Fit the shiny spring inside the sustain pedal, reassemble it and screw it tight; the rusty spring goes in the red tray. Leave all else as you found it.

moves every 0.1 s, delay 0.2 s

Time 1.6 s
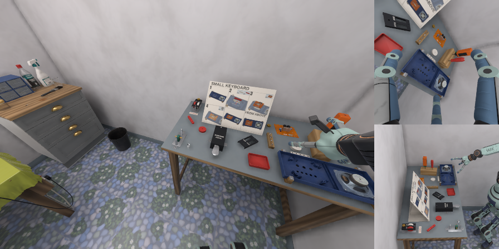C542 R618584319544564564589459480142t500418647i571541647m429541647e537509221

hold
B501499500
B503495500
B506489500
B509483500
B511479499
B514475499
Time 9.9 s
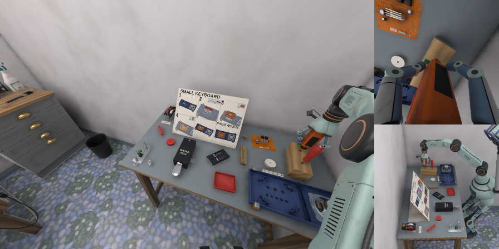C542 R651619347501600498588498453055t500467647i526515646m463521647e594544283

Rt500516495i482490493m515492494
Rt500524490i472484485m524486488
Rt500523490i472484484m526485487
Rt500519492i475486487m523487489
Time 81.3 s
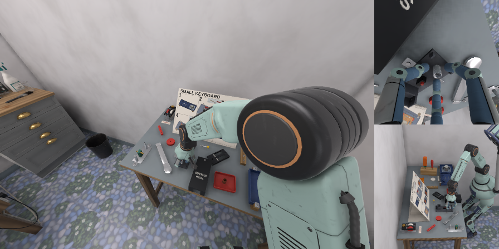C542 R493646340485598512401484503036t500474647i523513647m477513646e533527276

R475483509498489496500
R460493516497483493500m493504500
R449498520496477491500
R443501521496474491500
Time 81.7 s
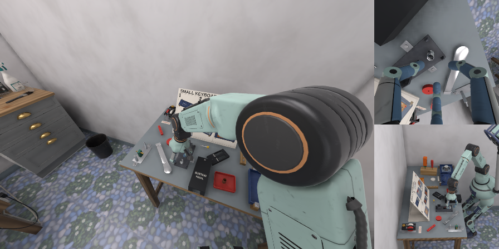C542 R486637343488599508401488492058t500462647i532518647m468519646e532526275

R446502519497475492500
R467501512499485495500
R490500504500496499500
hold
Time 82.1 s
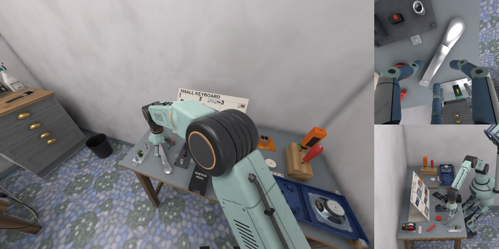C542 R464637351500600500410500457061t500461647i533519647m467519646e515543286

hold
hold
hold
hold
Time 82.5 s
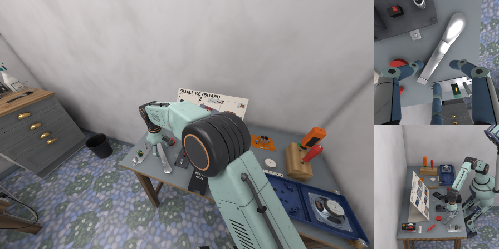C542 R463637352500600500410500456061t500461647i533519647m466519646e513546287

R502515500
R502530499500499500500
R501530499
R501522500
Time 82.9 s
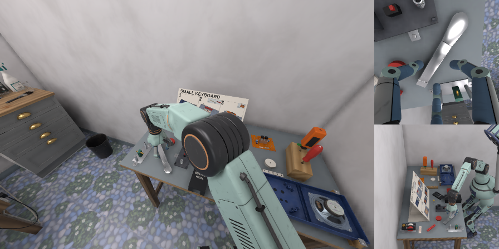C542 R463641352500600500410500456061t500461647i533519647m466519646e513546288

R501511500
R500503500
hold
Rt500506500i494497500m505497500
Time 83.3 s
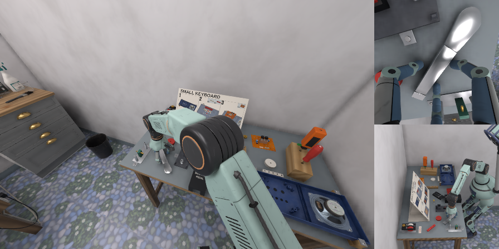C542 R464649352500600500410500456061t500461647i534519647m466519646e512549289

Rt500512500i489494500m510494500
Rt500512500i489494500m510494500
Rt500511500i490494500m510494500
Rt500503499i495497498m504498499
Rt500506497i492495496m507496497
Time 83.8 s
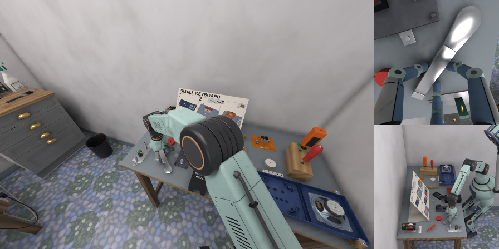C542 R464649352500600500410500456041t500472647i524515647m475515647e512549289

Rt500510496i489492494m510493495
Rt500510496i491492496
Rt500512496m507493497
Ri496492498m504493498
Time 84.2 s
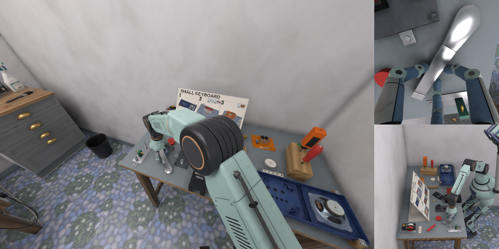C542 R464649352500600500410500456032t500474646i518513645m481513645e512549289

Rt500511496m503492498
hold
Ri497491497
hold
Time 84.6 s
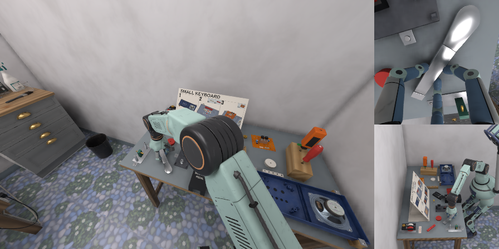C542 R464649352500600500410500456031t500474646i517513645m482513645e512549289

Rm502491498
R500498500
R500490500i498491498
R500480500
R500475499i499491499m501492498
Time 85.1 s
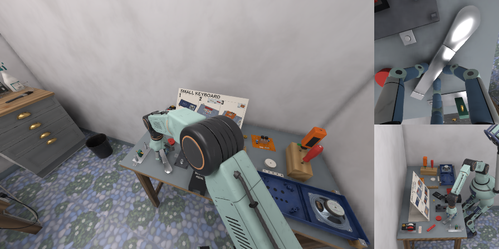C542 R464649352500600500410500456031t500473647i517512645m482512645e512549289

R501475499500501499500
R504476499500504499500
R509477499499507500500
R517480498499513500500
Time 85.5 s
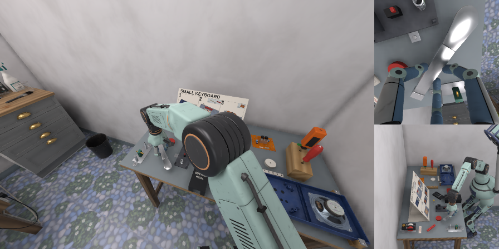C542 R464638352500600500410500457031t500473647i518512646m482511645e513546287

R524484496498517500500
R526491496498519500500
R526496496498519500500t500513495i500491497m500492498
R526499496498518500500
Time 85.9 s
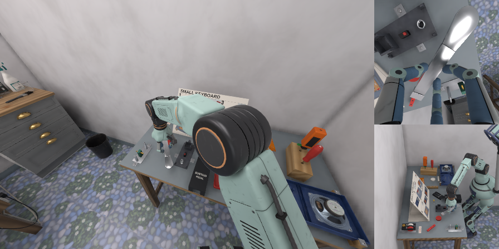C542 R472631350500600498403500477031t500472647i518512646m482511645e518540284

R528500496499519499500
R528503496499519499500
R526506495498518500500
R525510496498519500500
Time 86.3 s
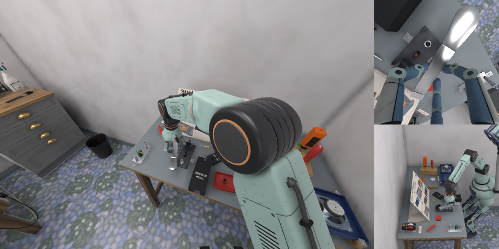C542 R484630348499600497400500506031t500472647i518511645m482511645e525534282

R521511497498517500500
R512507498499510499500
R504502499
hold
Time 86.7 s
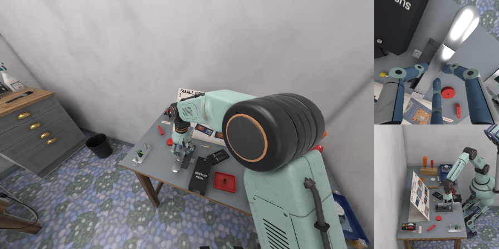C542 R494635347498600494405500532031t500472647i518511645m482511645e530532281

R500499500500500500500
hold
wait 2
R498504501500501499500
R497508502500501498500
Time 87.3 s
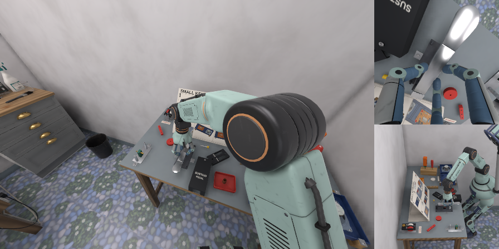C542 R494635346499600494405501533031t500472647i518511645m482511645e530532281

R498510502500501498500
R499511500
R500510500501500500500
R501508500
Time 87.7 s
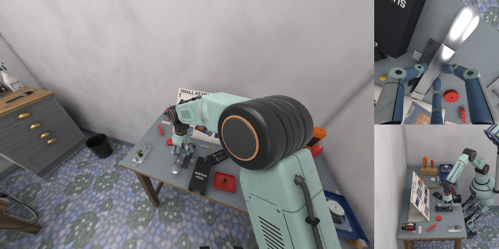C542 R493639347501600494406503534031t500472647i518511645m482511645e529534283

R501506501501500499500
R500505501501500499500
Rt500512496i492495496m507495497
hold
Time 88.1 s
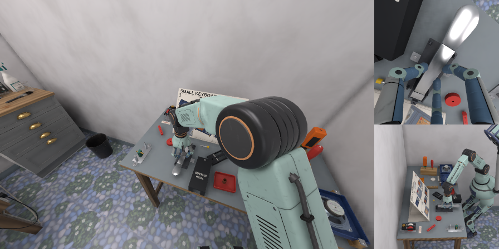C542 R493642347502600496406503534031t500472647i518511645m482511645e528535284

hold
hold
Ri496493498
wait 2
R500501500t500506498i498497499m502497499
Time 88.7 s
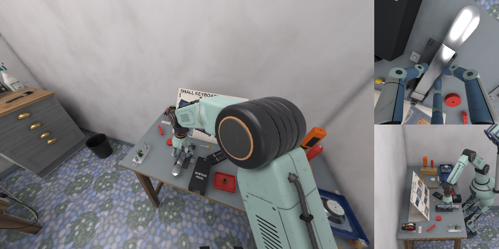C542 R493642347502600496406503534028t500473647i515512644m484512644e528535284

Rt500501500i500500499m500500501
Rt500498500i502501500m498501500
Rt500496500i504502500m496502500
Rt500490499i512505501m488505500
Rt500491500i514505502m486505502
Rt500496500
hold
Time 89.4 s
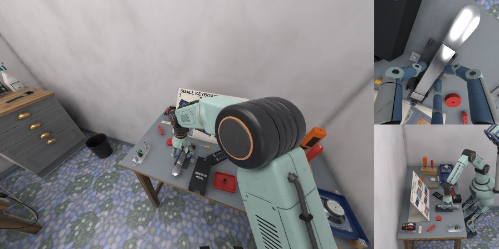C542 R493643347502600496406503534043t500465647i522516645m477516645e528535284

Ri503500501
Rm499500500
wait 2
R500491500
R501483501501501500500t500506500i495497500m505497500
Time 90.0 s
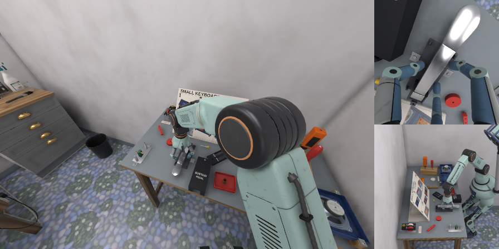C542 R493643347502600496406503534056t500464647i531518647m469518646e528535284

R505479502501507500500t500502500i498499500m501499500
R510480504500516500500t500505498i493496498m506496498
R516484507500526500500t500505500i496497500m504497500
R521488510500533500500t500504500
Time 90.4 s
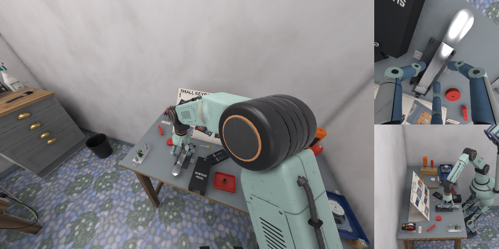C542 R494637348501600497408503538050t500467647i528517647m471517646e529533282

R525491511500536500500t500503501i497498501m502499501
R527495512500536499500t500504500i496498500m503498500
R527497513501536499500t500501500i499500500m501500500
R526499513501536499500t500504499i494497498m506497498
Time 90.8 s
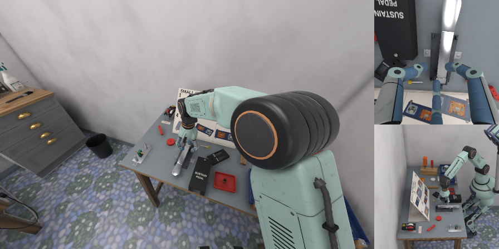C542 R503631352500600497435503576041t500471646i524514647m475514646e534531281

R527500512501536500500t500502500i499499500m502499500
R529501513501536500500t500503499i496497499m504498499
R529503513500536499500t500501501i501501501m500500501
R527505512500536499500t500503499i496498499m503498499
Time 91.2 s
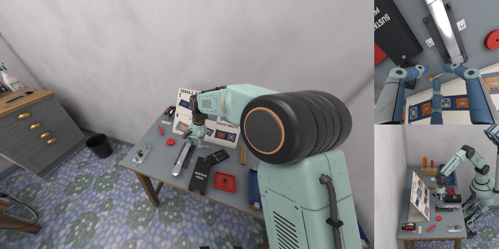C542 R515630357499600498484502599032t500475646i520512646m479512645e538531283

R525508512501536500500t500499501i501501501m498501501
R524509511501536500500i502501501m499500501
R523512510501536499500
R520513509501533499500
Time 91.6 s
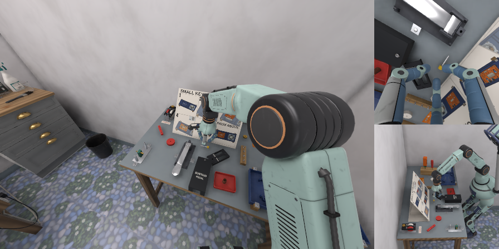C542 R527632362499600499539501592028t500477646i518511646m480511646e543533286

R512508505500520500500i501500500
R504502502500507500500
R500500500
hold
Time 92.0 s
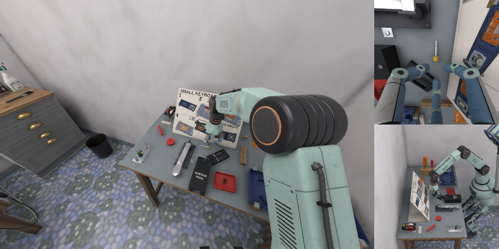C542 R535637366499600500575501566033t500475647i521512647m479512647e545536289

hold
R499517499t500501499i498499499m501499499
R498532498t500505499i494497498m506497498
R498532499t500501500i499500500m501500500
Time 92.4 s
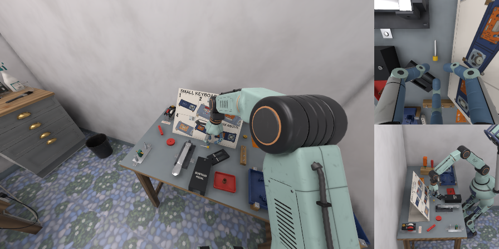C542 R535637366500600500576500565033t500475647i521512647m479512647e545536289

R499521500501500499500t500503499i496498499m504498499
R500512500t500500501i501501501m499501501
hold
hold
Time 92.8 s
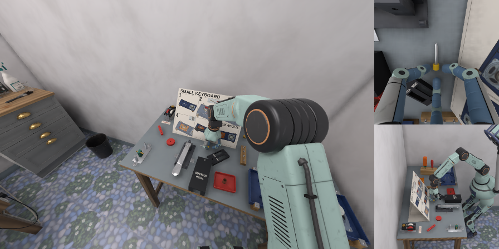C542 R535649366500600500576500565027t500478646i518510646m482511646e544540293

Rt500505500i496498500m504498500
hold
R500501500t500506500i496497500m504497500
Rt500505500i496497500m504497500
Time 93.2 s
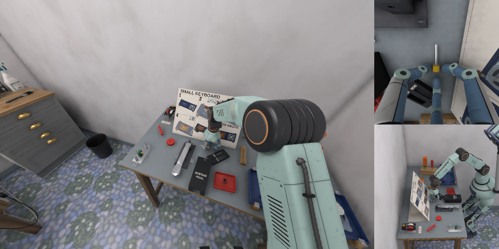C542 R535650366501600500576499565023t500481647i517510647m483510647e544540293

Rt500505500i496497500m504498500
Rt500501500i499500500m504498500
Ri500500499m504498500
Rm504497500
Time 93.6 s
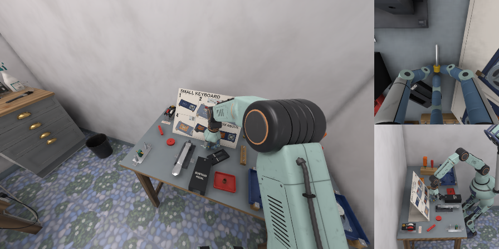C542 R535650366501600500576499565014t500485647i514508647m488507647e544540293

Rm504497500
Ri500499500m505497500
Rm505498500
Rt500503498i497498498m503499498
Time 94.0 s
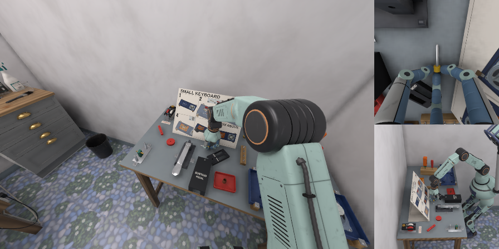C542 R535650366501600500576499565011t500485647i514509647m492504647e544540293

Rt500507497i493495496m505497496
Rt500510496i489493494m508495494
Rm507496495
hold
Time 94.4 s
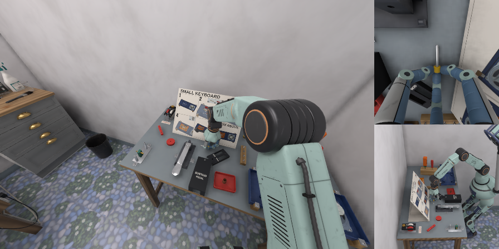C542 R535650366501600500576499565006t500487646i513509646m497502645e544540293

Rt500505498i494494497m502498498
hold
hold
R496493498500500501500m503498498
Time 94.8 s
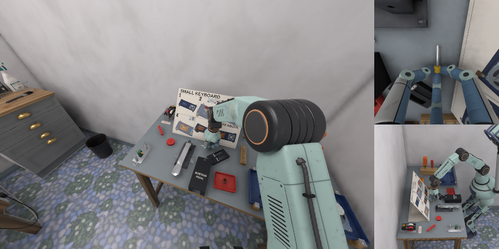C542 R535650366501600500576499565005t500487646i512509646m497502644e544540293

R491487495501500503500
R484487491502500504500
R479490487502500505500
R477491486501499506500
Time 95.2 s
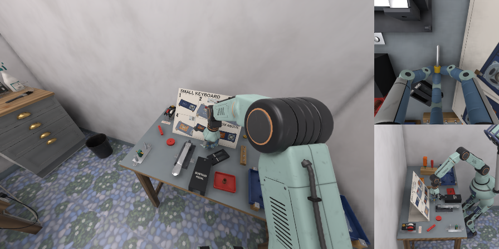C542 R532646364498600502576501565005t500487646i512509646m497502644e544538291

R478492487501499506500
R488496492501500504500
R496499497
Ri495493496m503499498
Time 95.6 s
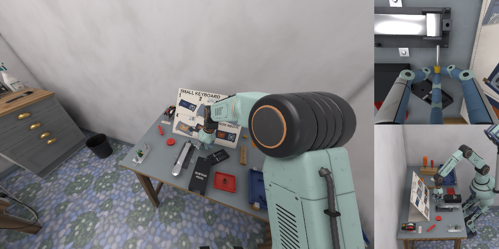C542 R522643359490599504575505566005t500487646i512509646m497502644e543533286

hold
hold
hold
hold
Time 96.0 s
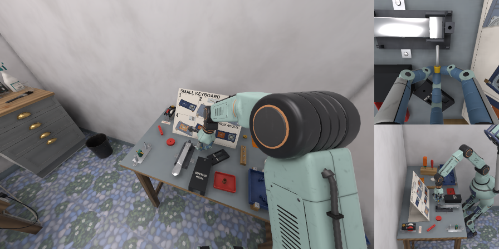C542 R522643358489599504575506566005t500487646i513509646m497502644e543532285

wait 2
R498500499500500501500
R497501498500501502500
R496501499
R496501501
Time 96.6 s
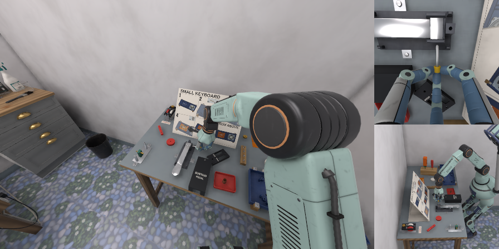C542 R521643358488599504575506565005t500487646i513509646m497502644e543532285

R495500502m502500499
R496500501
R498500500
R499500500
